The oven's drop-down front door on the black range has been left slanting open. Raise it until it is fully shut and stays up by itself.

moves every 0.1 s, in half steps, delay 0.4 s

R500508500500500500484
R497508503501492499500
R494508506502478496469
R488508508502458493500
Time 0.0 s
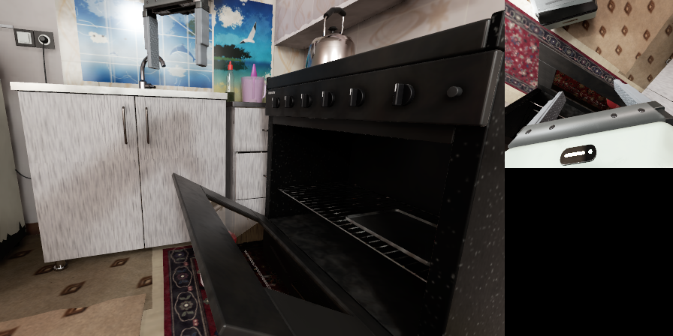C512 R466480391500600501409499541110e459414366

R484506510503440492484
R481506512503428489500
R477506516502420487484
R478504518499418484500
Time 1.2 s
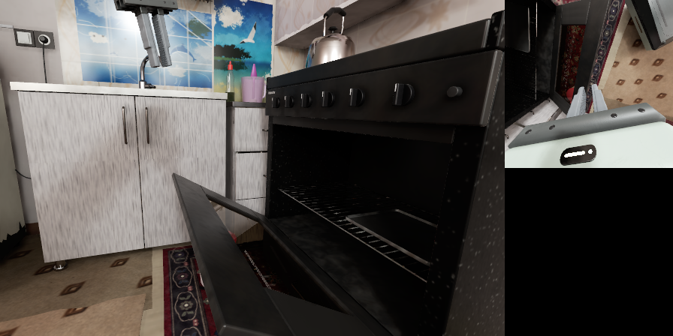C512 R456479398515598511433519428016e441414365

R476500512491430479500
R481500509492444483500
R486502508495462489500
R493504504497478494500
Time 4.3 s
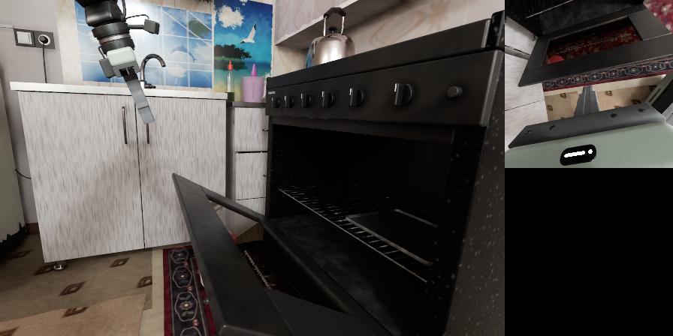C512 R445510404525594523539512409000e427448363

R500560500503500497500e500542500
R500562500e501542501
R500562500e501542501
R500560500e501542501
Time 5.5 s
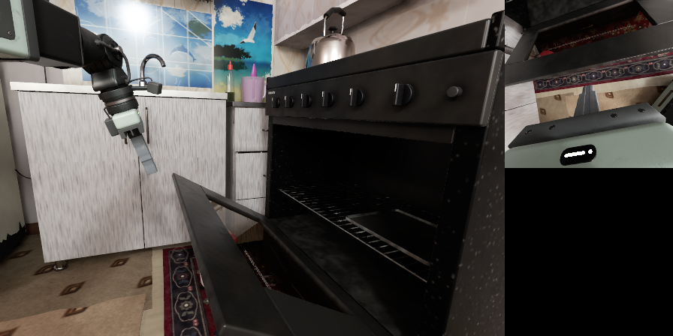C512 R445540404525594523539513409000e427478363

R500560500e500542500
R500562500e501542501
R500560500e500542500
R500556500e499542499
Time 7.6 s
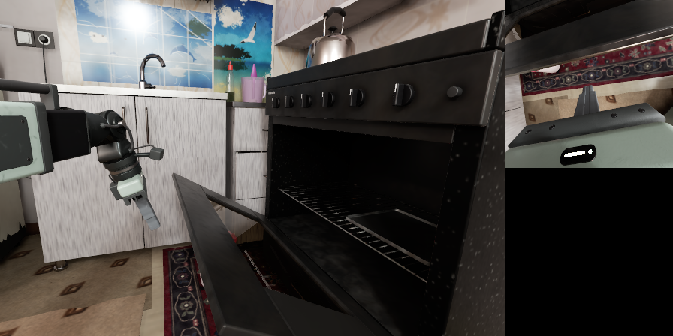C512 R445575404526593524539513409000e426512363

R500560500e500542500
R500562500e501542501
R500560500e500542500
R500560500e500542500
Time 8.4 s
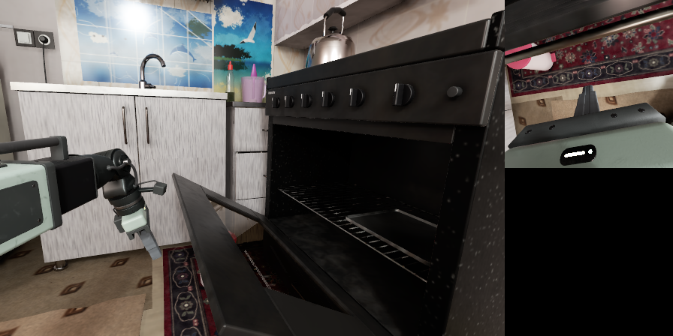C512 R445595404525594523539513409000e427533363

R500554500e497542497
R500544500e494540494
R500530500e496524496
hold
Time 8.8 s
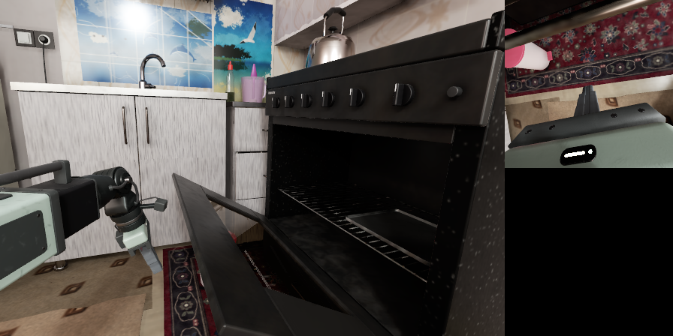C512 R445606404525594524539513409000e427543363

hold
R515500505502500493500
R534494512506500486500
R552486520508500479500
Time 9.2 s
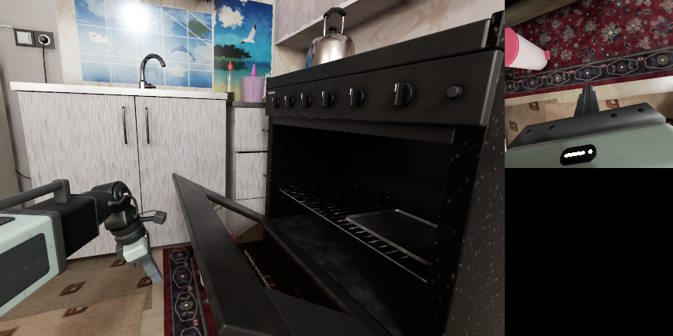C512 R445612404526593525539513409000e426551363

R567478524509500472500
R576468527514500468500
R574460529514500465500
R562458524512500466500
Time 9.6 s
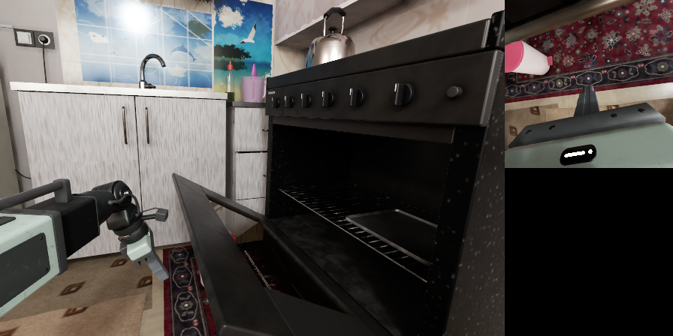C512 R450610406533591527540513409000e427551363

R545458518512500469500
R529462511511500473500
R520466506509500478500
R518464508509500478500
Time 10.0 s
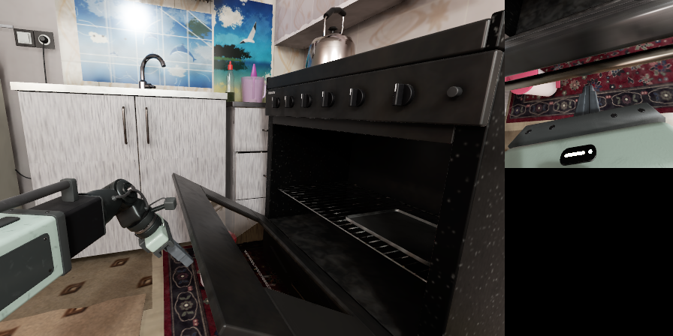C512 R465603411550580533542511410000e429551364

R525450509509500472500
R532442511511500468500
R538432514512498466500
R546426517514498465500
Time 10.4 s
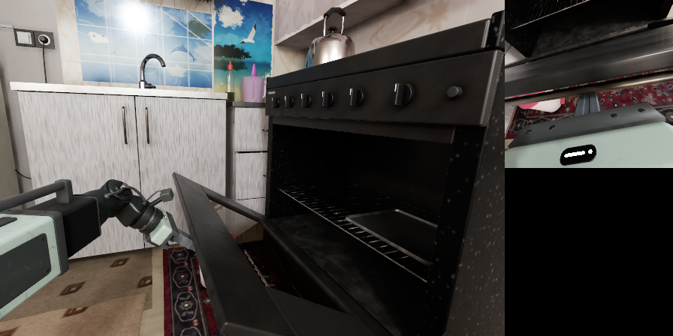C512 R472593414566564539544509411000e427551363

R553424518512500464500
R562424521512500464500
R569422526512500464500
R577426529512500466500
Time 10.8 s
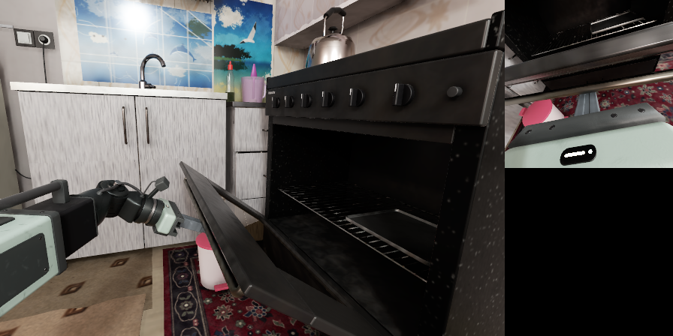C512 R480579417578543545547507412000e426551362

R581432530511500468500
R584436530511500471500
R587442530511500473500
R590448531508500476500
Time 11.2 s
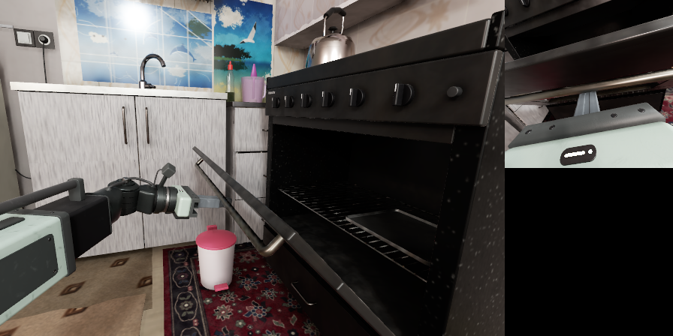C512 R493561422586517547548503412000e431551365

R593452531508500476500
R594456532508500479500
R595460533506502480500
R597466532506502483500
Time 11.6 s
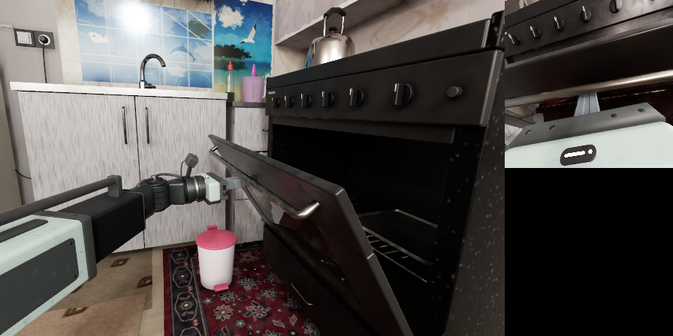C512 R511546429588495548548500412000e445551371

R598470534505500485500
R600474535505500487500
R598480534504502490500
R586488529503502492500
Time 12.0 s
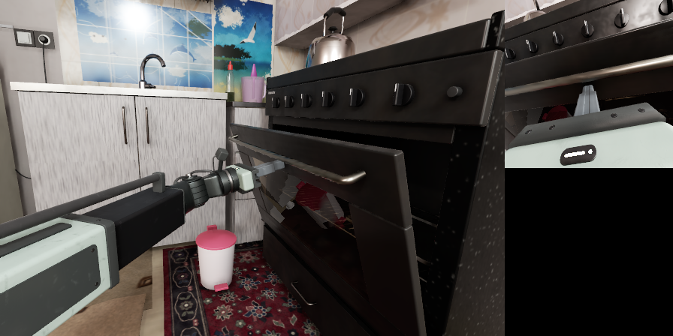C512 R531536437586479547548497412000e463551380

R569494523
R551498515502500496500
R535500511
R527504508
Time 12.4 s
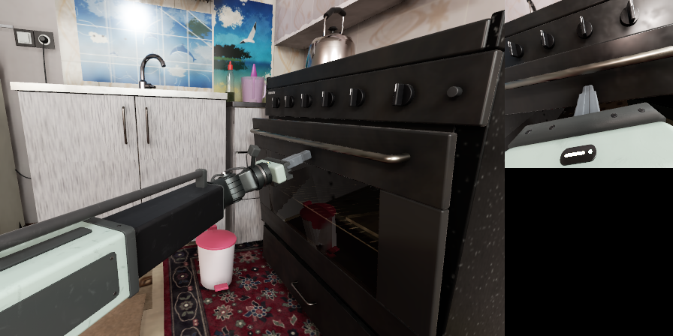C512 R549531443584472546547496412000e482551389

R520506506
R515506505
hold
hold
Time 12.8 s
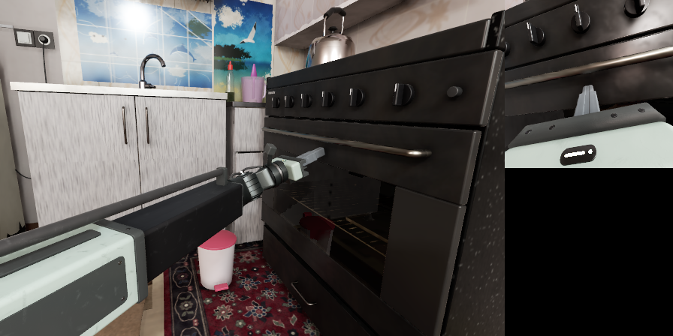C512 R560529447583469546547496412000e493551394

R497506497500500500524
R473506489500500500540
R437506477500498500540
R413506467500498500540
R402506464500500500540
R400508462500500500540
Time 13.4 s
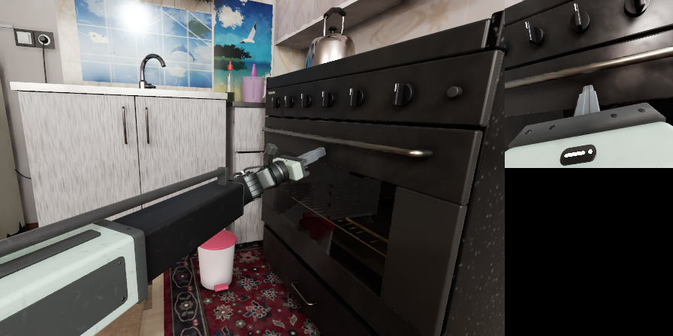C512 R560529447583469546547496412000e493551394

R409508465500500500540
R426506471501500501539
R457506483
R486508494500502500500
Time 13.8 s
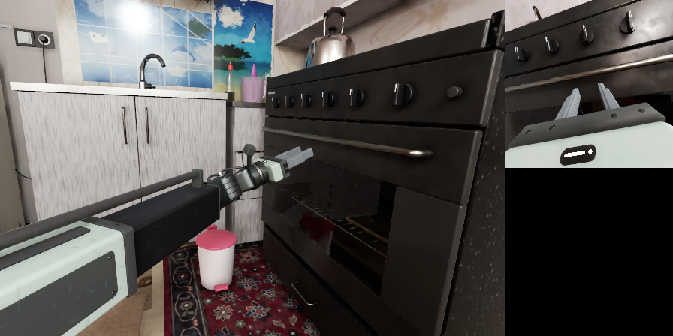C512 R543529441583469546547495412042e478551386

hold
R500506500
hold
hold
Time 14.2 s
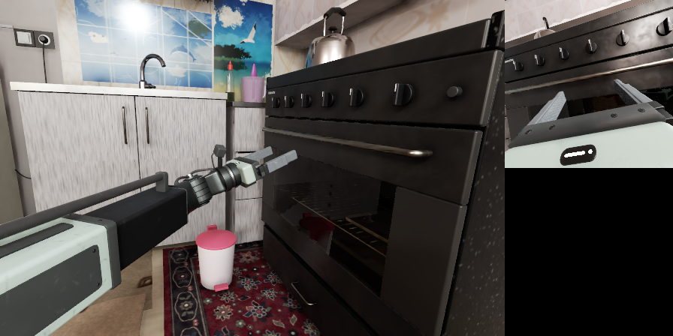C512 R527529435583469546548496412110e464551380

hold
hold
hold
hold
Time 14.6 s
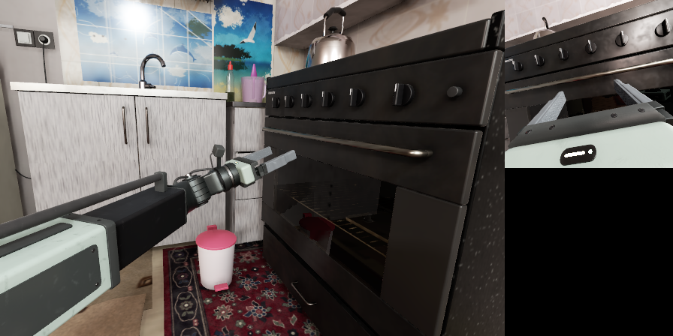C512 R527529435583469546547496412110e464551380

hold
hold
hold
hold
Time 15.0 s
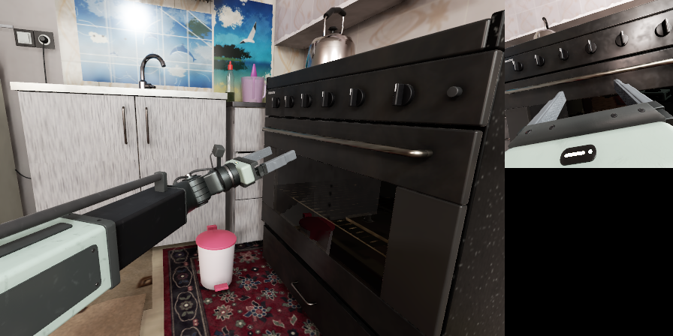C512 R527529435583469546547496412110e464551380

done
